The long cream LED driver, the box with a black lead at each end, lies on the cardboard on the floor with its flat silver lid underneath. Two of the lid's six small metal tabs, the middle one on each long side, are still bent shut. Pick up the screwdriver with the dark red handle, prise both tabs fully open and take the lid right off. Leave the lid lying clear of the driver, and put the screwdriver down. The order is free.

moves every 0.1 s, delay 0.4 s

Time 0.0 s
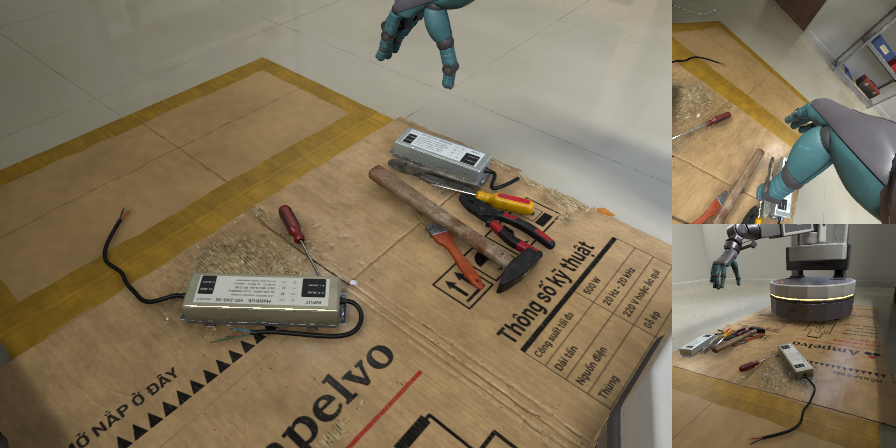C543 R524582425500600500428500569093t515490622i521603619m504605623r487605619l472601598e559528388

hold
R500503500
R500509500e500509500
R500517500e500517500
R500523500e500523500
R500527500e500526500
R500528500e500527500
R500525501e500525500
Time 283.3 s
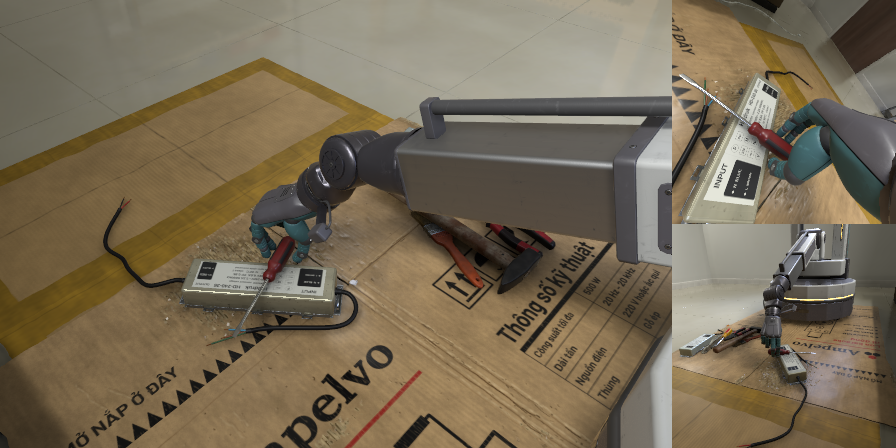C543 R476643394502600506406500534030t515525622i523571623m506569623r491531579l482532570e520584371

Rt500500499i500496500m501500500
Rt500500499
Ri500496500
Rt500509497i500497499m499495498r500500499
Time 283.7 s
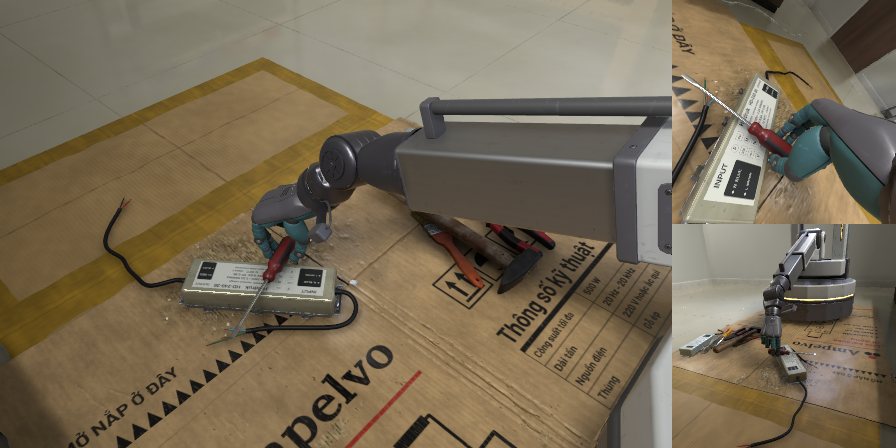C543 R476643394502600506406500534022t515529623i523567623m506564623r491531579l482532570e520584371

R501499500t503526490i498489497m499486495r500499496l501500498
R501495500t505540479i497481493m498479490l501499496
R500490500t506542475i497477492m499477488r500499496l502499496
R500488500r500499496l502499496
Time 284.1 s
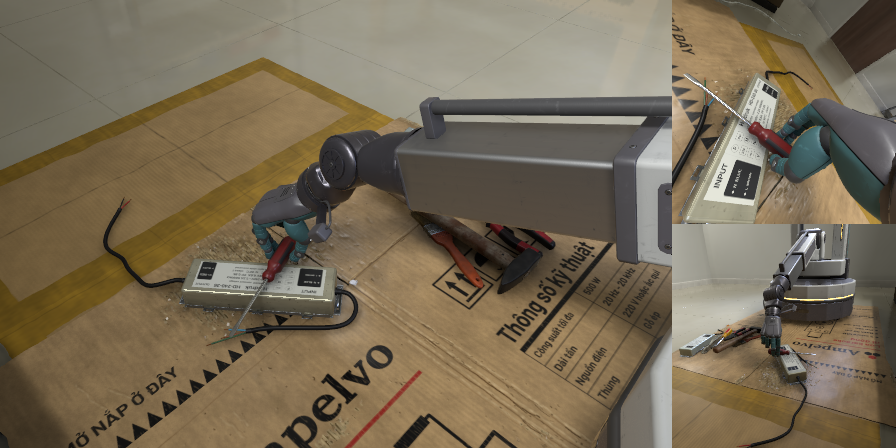C543 R476643394502600506406500534020t515529622i524564623m507564623r491531579l482532570e520584371

R500489500r500499496l502500496
R500493500i496477491m502478488r500499496l501499496
Rr500499496l501499496
Rr500499496l500499496
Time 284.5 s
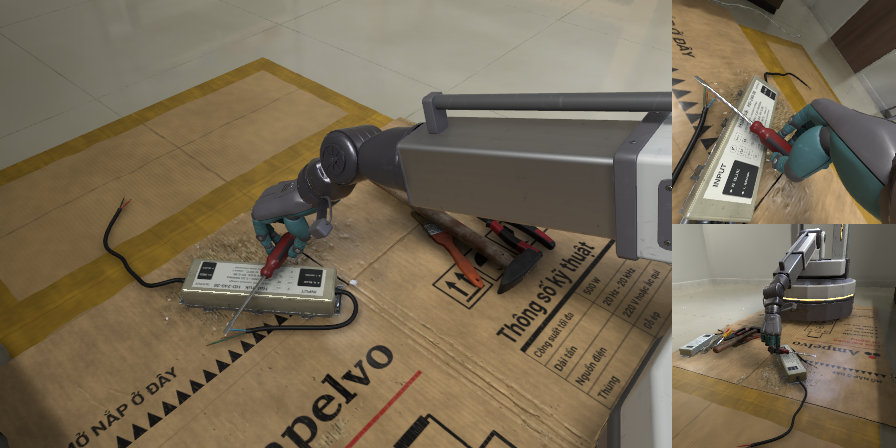C543 R476640394502600506406500534016t516532621i524564623m503562622r491530575l483531565e520581370

hold
R500500502t504541475r500499496
R499499508500498500500r500500496l500501499
R499499516500496500500
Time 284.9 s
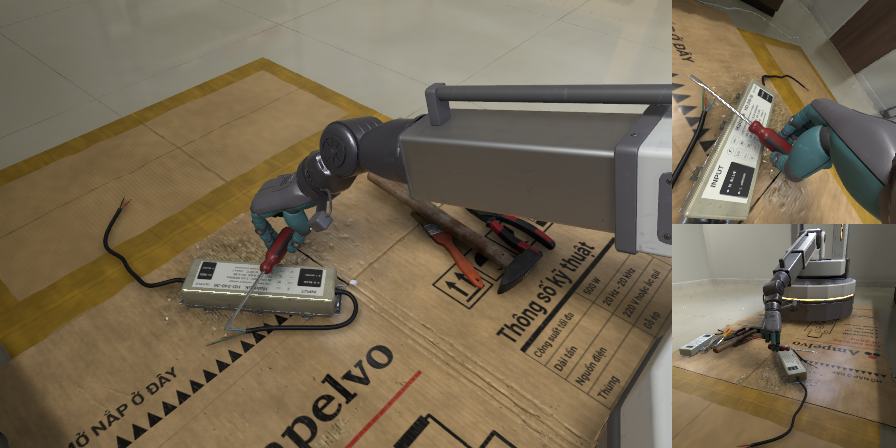C543 R476638394502600506406500534016t517532621i521564622m507562622r492529570l484530560e520580370

R498499526501494500500t503541476r500500496l500501499
R497498535501492500500
R496497541501490501500
R496497543502490501500
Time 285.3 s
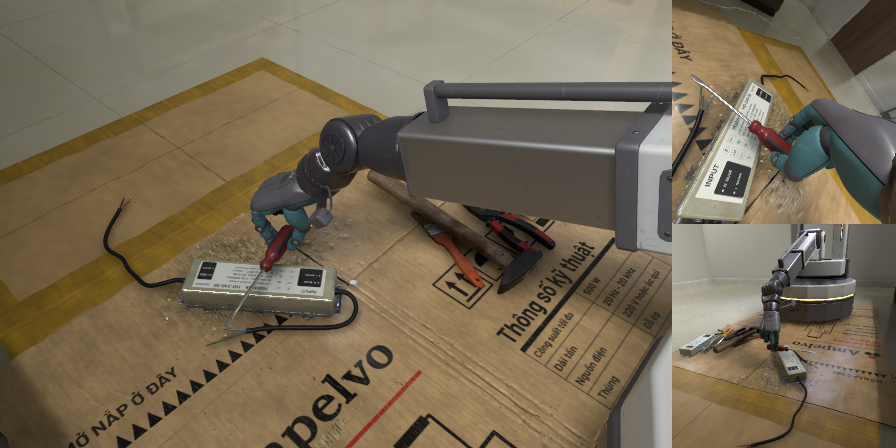C543 R476638398502600506405500532016t517532621i521563622m507562622r492528567l483530558e520579374

R496498544502490501500
R496498543502489500500
R496497541504490500500
R497496538506491500500t502541476i499478492r500501498
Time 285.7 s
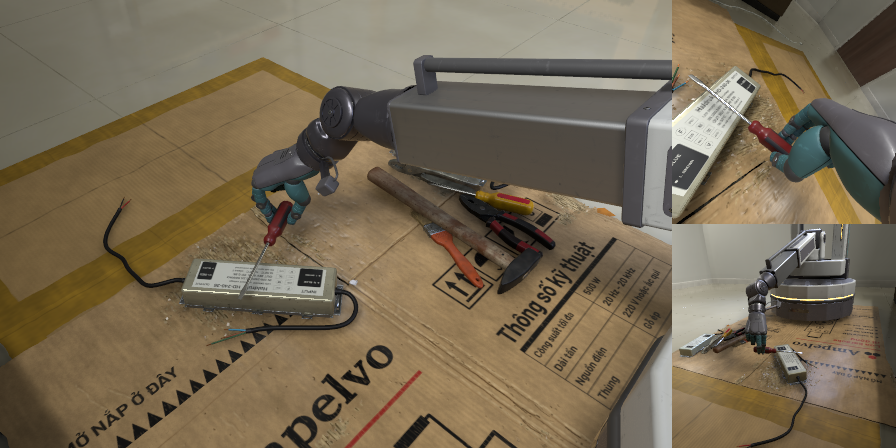C543 R474637413500600508402499519016t517532621i521563622m507562622r492528565l483531556e519580391

R498496526509494500500
R500497514512498499500
R500503503510500499500
R500509498505500500500
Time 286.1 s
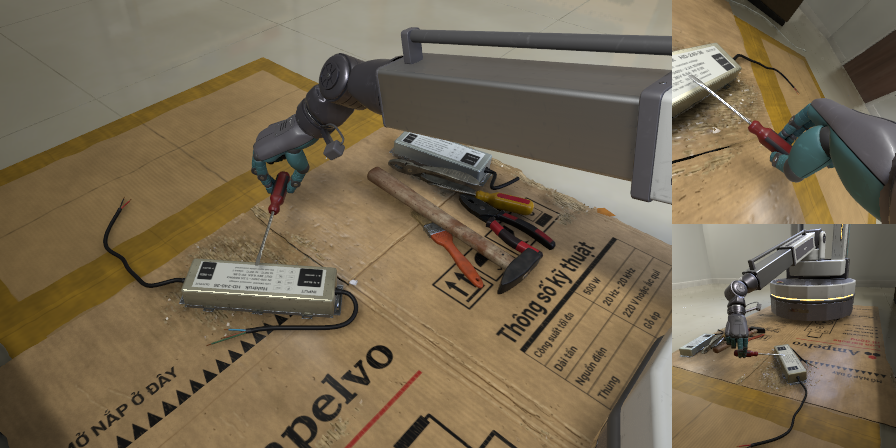C543 R473636431499599513400498504016t517532621i521563622m507562622r492528565l483531556e517579408

R500513496
R500511496
R500507498
hold
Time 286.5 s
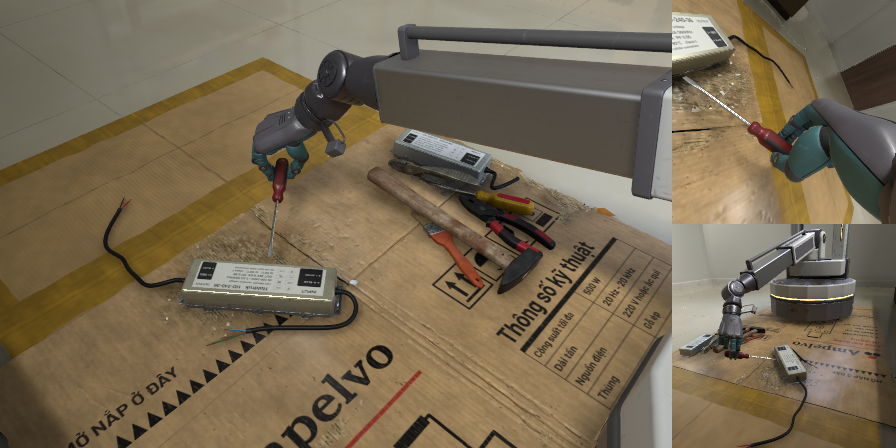C543 R473637434499597525400499502016t516532621i522563622m507562623r492529565l483531556e516581407

hold
hold
hold
Rt502540476r500500498
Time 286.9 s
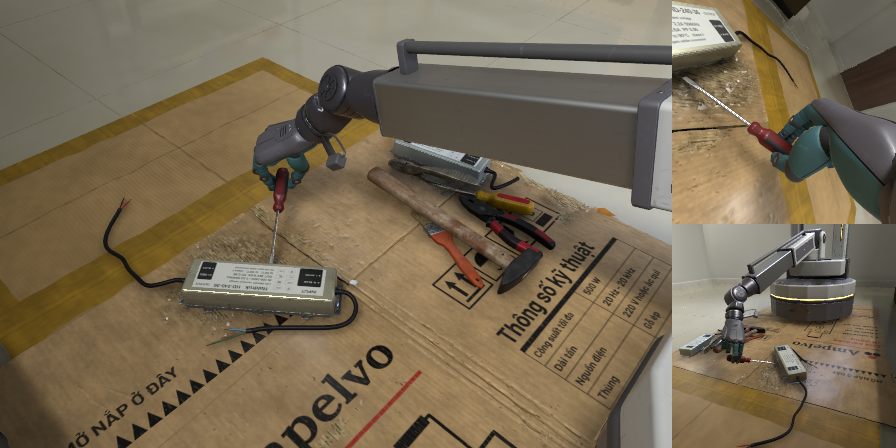C543 R473641434499597526400499502016t516532621i522563622m507562623r492529565l483531556e517584406

R500499500
hold
R500499500
Rm498475487
hold
R500499500501500500500t508539478i499480493m498474486
